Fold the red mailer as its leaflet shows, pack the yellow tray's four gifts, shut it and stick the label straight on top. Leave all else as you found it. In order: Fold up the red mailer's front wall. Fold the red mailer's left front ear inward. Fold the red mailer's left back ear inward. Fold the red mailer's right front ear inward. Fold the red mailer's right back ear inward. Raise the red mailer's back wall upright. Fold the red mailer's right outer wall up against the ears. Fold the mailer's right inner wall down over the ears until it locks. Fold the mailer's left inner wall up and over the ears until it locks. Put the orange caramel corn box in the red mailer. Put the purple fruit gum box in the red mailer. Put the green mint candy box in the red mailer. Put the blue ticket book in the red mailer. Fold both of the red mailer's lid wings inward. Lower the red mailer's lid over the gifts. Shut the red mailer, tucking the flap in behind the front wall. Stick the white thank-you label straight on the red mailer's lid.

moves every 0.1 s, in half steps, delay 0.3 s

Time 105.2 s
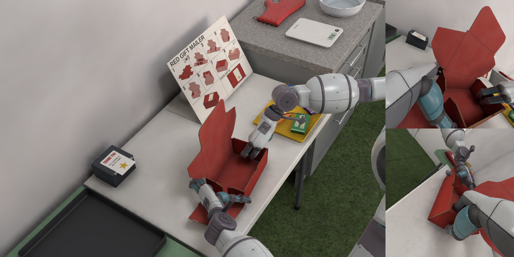C544 R530821549471594518439496421004t520544653i530566653m506571652e669764569 L502819511552545573582500442119t519545629i530340631m506340631e551777359

L507504505498490500500t504498501
L512506502498482500500
L516508501500478502500
Rt505534485i498487494m501489494 L517508503500478502500t504498502e539514492
L515508508500484502500t504498502e538518500
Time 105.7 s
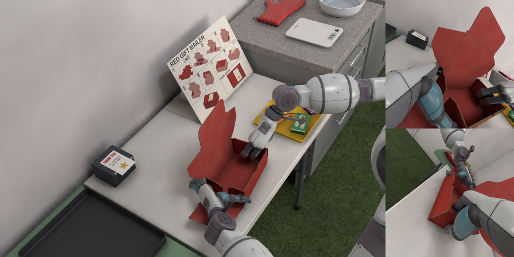C544 R530821549471594518439496421004t520545653i531566653m506571652e670764569 L502819511551545573582500443119t520545629i530340631m506340631e551777359

L512510512500488502500e538522510
L512514514
Rt508536484i500485492m500493497 L511512516t501496503i500502502m500502502
Lt499493505i500505505m500505505
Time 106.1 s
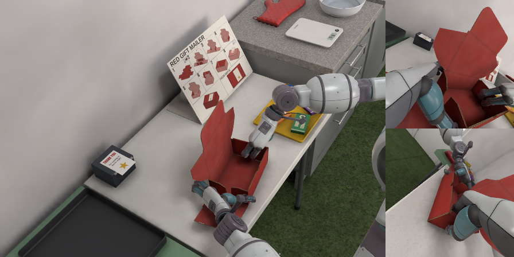C544 R530821549471594518439497421004t518544653i529565653m506571652e670764569 L504819510544546577587499450119t521545629i530340631m506340631e554776355

Lt499491509i500508508m500508508
L506510513t499487511i500510509m500510509
Lt499487511i500511509m500511509
Li500511509m500511509
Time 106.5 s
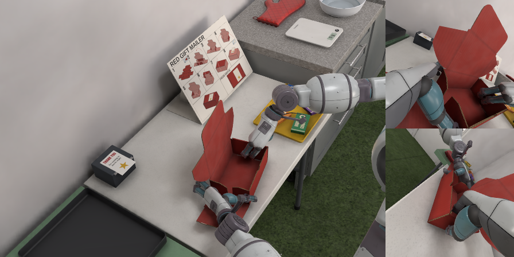C544 R530821550471594518439497421004t517543653i528564652m506571652e670764569 L505820510545546577587498450119t522545629i530344634m506343635e554777355

Lt500492507i500511508m500511508
Lt500500498i500511507m500511507
Li500501500m500505503
Lm500505503
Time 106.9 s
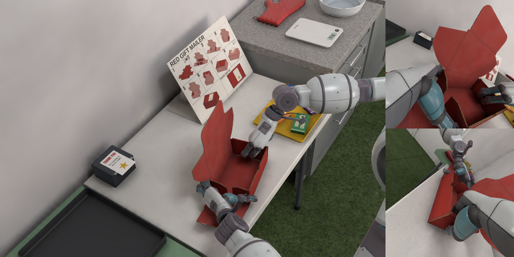C544 R530821550471594518439497421004t517543653i527564652m505570652e670764569 L505820510545546577587498450119t522544632i530355644m506355645e554776355

Lt500488509i500508503m500500499
L506508511t500488510
L506508509
L503506508
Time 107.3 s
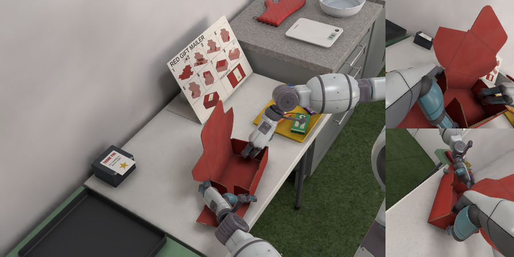C544 R530821550471594518439497421004t517543653i527564651m505570652e670764569 L505820510544546577587498451119t522545629i530359647m506364652e554777355

L501504506
L499504504
Rt506528489i501489495m501495498 L498502502
Rt502510497i501496498m500498499 L498502500
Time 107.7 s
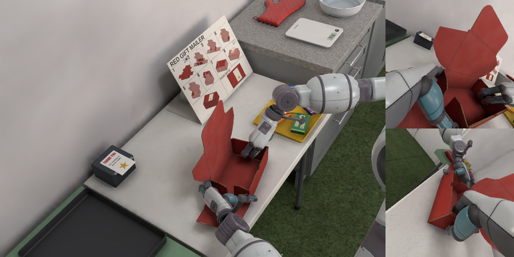C544 R530821550471594518439497421004t517543653i527564652m505570652e670764569 L505820510544546577587498451119t522543633i530362648m506364650e555777355

R499500492500500500500t500499500i499500500m499500500 L498502500
Ri500501500m500501500 L496502501
Rt501501500 L496500501
Rt502502499i500501500m500502500 L498500498t501494504
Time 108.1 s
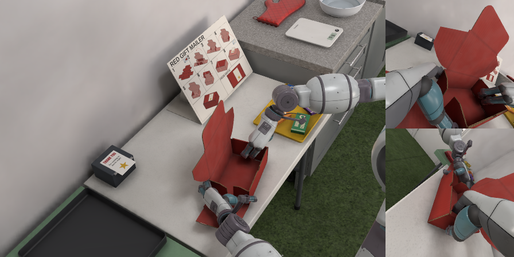C544 R530821549471594518439496421005t517542653i528564652m506570652e670764569 L504819509544546577587499451119t521542633i530362649m506364650e555777354

Rt502501499i499503500m500504500 L500500498
Rt504497499i500510501m500508501 Lt501497502
Rt506494499i501518502m500512502
Rt507495500i502519502
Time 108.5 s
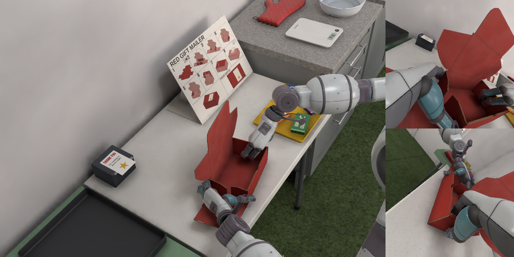C544 R530821548471594518439497421012t515537654i528566652m506572652e670765569 L504819509542546578588500453119t521538636i530365650m506364650e556777354

Rt506497500i502515501
Rt504499500i502503501m500503501
Rt501503500i501501501m501501501 Lt500498501i500502501
Rt499510499i500494500m501498500
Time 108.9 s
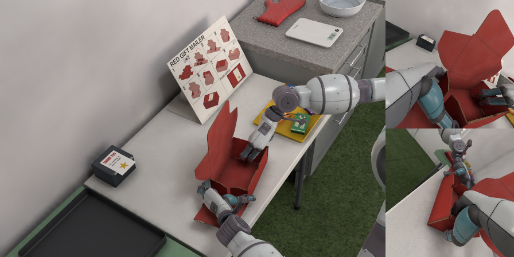C544 R530821548471594518439496421033t520531653i528584654m505584654e670765569 L504819509542546579588500453119t522537637i530365650m506364650e557777354

Rt499520496i500489497m500494498
Rt500526493i500485496m500491497 Li500503501
Rt501518495i500492498m500493498
Rt501510497i500499500m500497499
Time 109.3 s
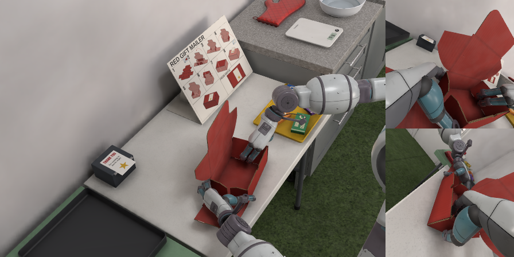C544 R530821548471594518439497421033t523532653i530586655m506585655e670765569 L504819509541546579589500454119t522537637i530365650m506364650e557778354

Rt501503500i500504502m500501501
Rt501501500i500506502m500502501
Rt501500500i500506501m500502501 L503502504
Rt501500500i500505500
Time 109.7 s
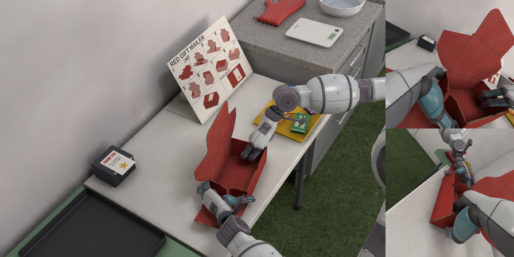C544 R530821549471594518439497421016t521541651i530576652m506579653e670764569 L503819508541546579589500454119t521538637i529366650m506364650e557777353

Ri500504500m500501500
Rt501501500m500501500
R500500498
Rt501501500i500501501
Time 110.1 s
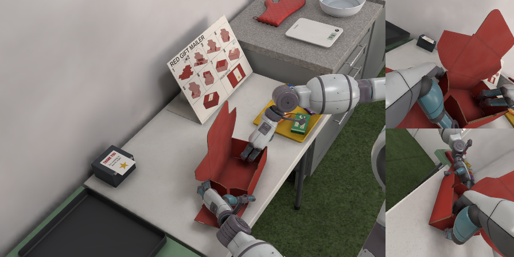C544 R530821549471594518439497421026t521536653i530583654m506582654e670764569 L503819508541546579589500454119t521537637i529366650m506364650e557777353

hold
hold
R502500498500490500500t501501500
R504498497500478500500t500501500i500500499
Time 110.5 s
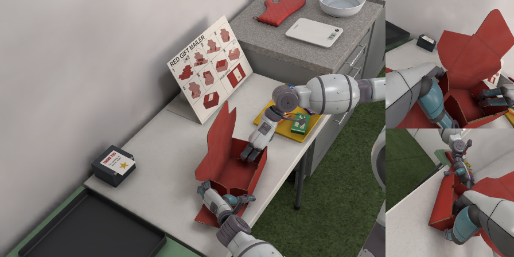C544 R530821548471594518439496421030t521534653i530585654m506583654e670765569 L504819508541546579589500454119t521537637i529366650m506364650e557777354

R504496497500470500500t500500499m500501500
R503496495500468500500i500501500m500501500
R502494498500476500500t500500499i500502500m500502500
R500494500t500501500i500502500m500502500
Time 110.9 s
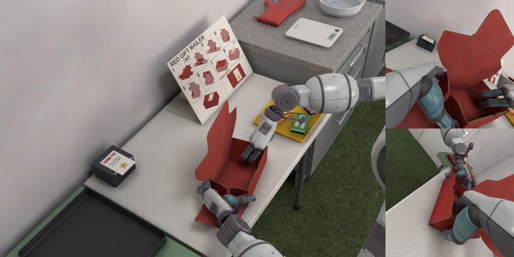C544 R530821548470594516445497417032t521532654i530586654m506583654e669763570 L504819508541546579589500454119t521537637i529366650m506364650e557778354

R485494509501498504500t500501500i500502500m500501500
R464492518504500512500
R451492524507500519500t500503500
R451498522508502523500
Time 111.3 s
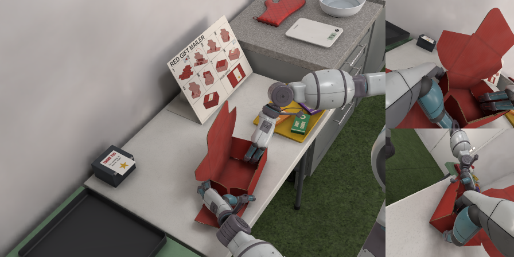C544 R531820547467594511459497409037t521530653i530588654m506585654e666761572 L504819509541546579589500454119t521537637i529366650m506364650e557778354

R464504516506502523500t500504500i500498500 Lt500497502i500499500
R477506510504502522500i500501500m500501500
R489504506503502520500t501503499i500498500
R498504502503502518500i500497500 Li500501500
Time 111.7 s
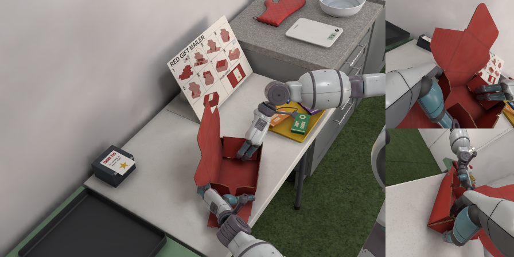C544 R522819552457589515459495409039t521528654i530589654m506586654e663763571 L503819509541546579589500454119t522535638i529367651m506364650e557778354

R502504502501502518500
R504504501499502518500t500504499i500501500
R505504503497502517500t501518496i500493498m500495498
R505504503496502515500t503531491i500483495m500491497
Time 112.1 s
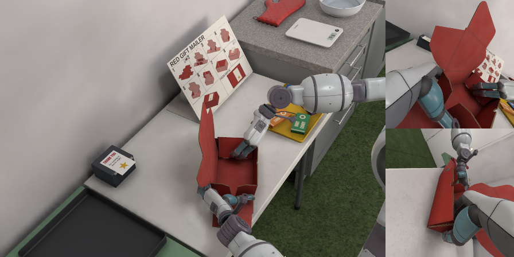C544 R519819553445582517459491409038t521528654i530587654m506588654e668766567 L504819509541546579589500454119t522533640i529367651m506364650e557778354

R503502504494502513500t504536488i499478494m500488496
R503502504490500512500t503530489m500487496e516508487
R503502504488500512500t504529490i499479494m501486496
R503504506488502512500t505529490
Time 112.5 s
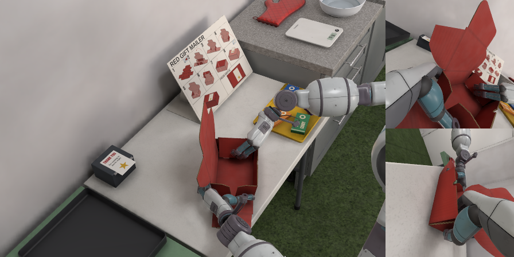C544 R519820554437576516460486410029t521536652i530584653m506586654e671767565 L504819509541546579589500454119t522533640i529367651m506364650e557778354

R503506504487504510500i500479493m501485495
R503504506487502510500
R503502504491502508500
Lt500499501i500501501m500501501
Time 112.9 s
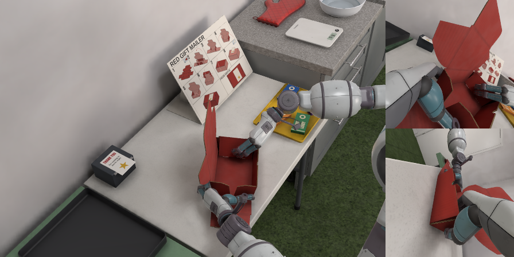C544 R519820554430571511461475411026t520538652i529583654m506586654e674770561 L504819509541546579589500454119t522533640i529367651m506364650e557778354

Lt500498501i500502501
hold
R498502500498500502500 Lt500501500i501500500
hold
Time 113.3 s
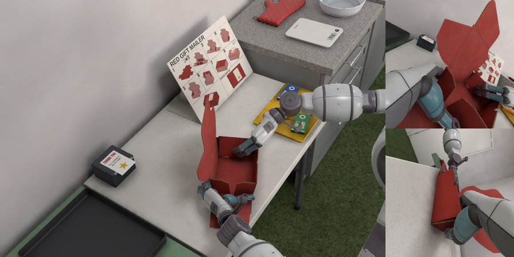C544 R520820555428569508461470413026t520538652i530582654m506586654e675772559 L504819509541546579589500454119t522532640i529367651m506364651e557778354

hold
R500500500
Rt507529490
Lt500499500i500501500
